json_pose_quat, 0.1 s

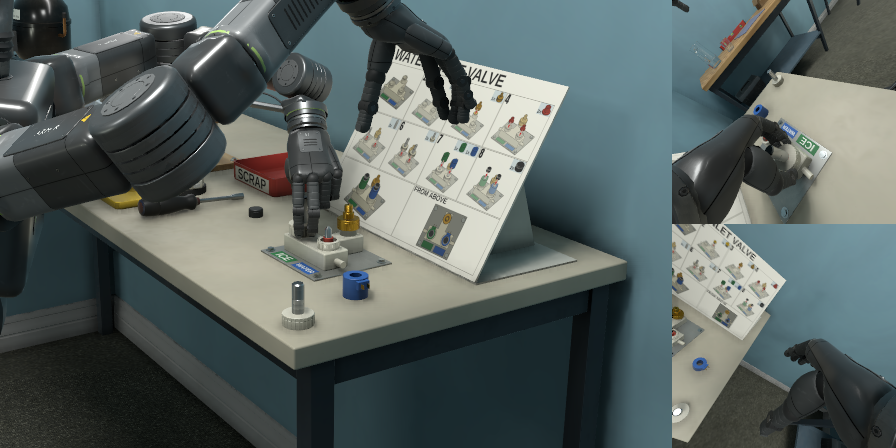R 541 -221 282, 0 0 -100, 92 38 0, 96, tips 15 -12 123, 21 106 124, 4 106 125, -13 107 122, -28 104 102. L 464 117 47, 0 0 -100, -1 100 0, 33, tips 16 -23 124, 25 -72 125, 6 -72 125, -10 -42 56, -22 -42 51. Camera 261 -1452 564, 15 94 -31, 99 -16 1
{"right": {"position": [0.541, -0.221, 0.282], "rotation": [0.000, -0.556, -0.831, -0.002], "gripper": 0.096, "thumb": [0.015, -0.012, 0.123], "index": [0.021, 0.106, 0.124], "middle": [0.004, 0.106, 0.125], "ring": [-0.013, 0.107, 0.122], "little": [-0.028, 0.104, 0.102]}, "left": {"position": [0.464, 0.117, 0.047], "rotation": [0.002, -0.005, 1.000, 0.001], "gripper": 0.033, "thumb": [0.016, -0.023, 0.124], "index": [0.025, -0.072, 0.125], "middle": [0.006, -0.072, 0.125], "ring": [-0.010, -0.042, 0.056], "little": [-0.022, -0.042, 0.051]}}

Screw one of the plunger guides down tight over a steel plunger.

{"right": {"position": [0.541, -0.220, 0.282], "rotation": [0.000, -0.556, -0.831, -0.001]}, "left": {"position": [0.465, 0.117, 0.047], "rotation": [-0.002, 0.233, 0.973, 0.002], "gripper": 0.018, "thumb": [0.016, -0.038, 0.120], "index": [0.023, -0.062, 0.123], "middle": [0.006, -0.062, 0.122], "little": [-0.021, -0.041, 0.051]}}
